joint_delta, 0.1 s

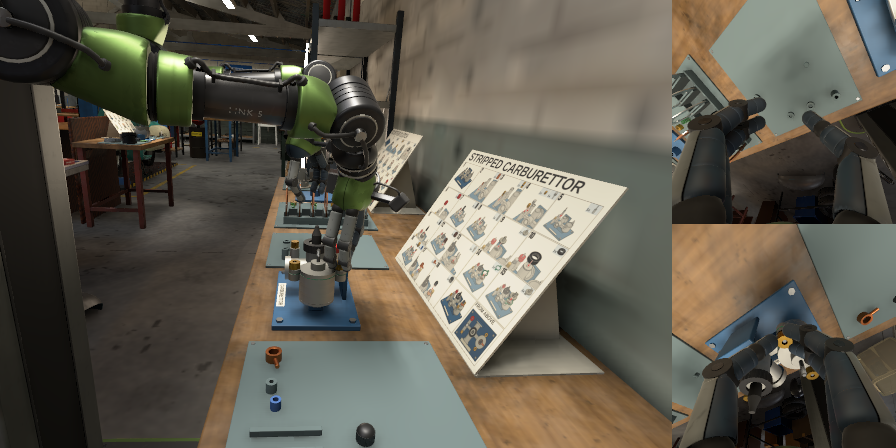R joints -16 0 86 33 -66 126, 451 -56 98, -11 0 -99, -45 -89 5, 8, tips 0 -15 144, 12 7 146, -12 12 147. L joints 5 -8 104 20 -113 51, 396 238 145, 15 18 -97, -62 -75 -24, 40, tips 0 29 146, 12 -28 146, -12 -28 146. Torso joints 826. Base. Camera 388 -641 331, 8 96 -28, 100 -7 6

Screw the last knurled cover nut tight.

R513521475552414359503t500498499i500502499m500501500 L500500500500500500501t500500500i500500500m500500500 B500500500
